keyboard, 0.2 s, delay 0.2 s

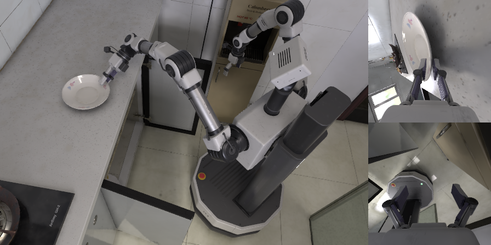R 383 1133 1160, 1 100 0, 75 0 66, 96. L -270 970 868, -58 57 -58, 41 82 40, 15. Camera 1832, 8 82 57, 100 -10 0

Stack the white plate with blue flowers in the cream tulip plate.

L> d20 r14 w12 q2
